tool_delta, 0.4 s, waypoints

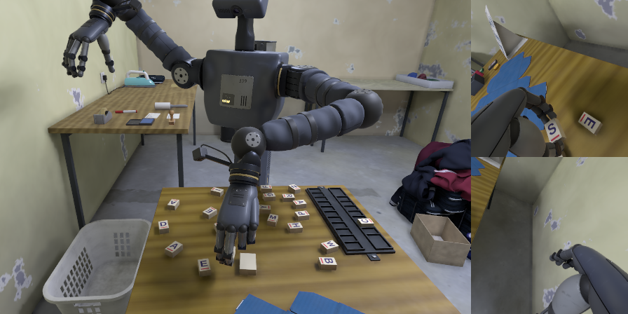R -381 98 845, 0 100 0, -38 0 -93, 96, tips 15 -12 123, 21 106 124, 4 106 125, -13 107 122, -28 104 102. L -1 401 482, 0 100 -1, 19 1 98, 31, tips 15 -21 125, 23 -68 125, 7 -67 126, -10 -40 60, -21 -40 54. Base. Camera 465, 1 38 93, 100 -3 0

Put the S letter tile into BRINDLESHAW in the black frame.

R500500500 L446582498499500536485t501491498i500503499m500505498r500499499l500499498 B500500500
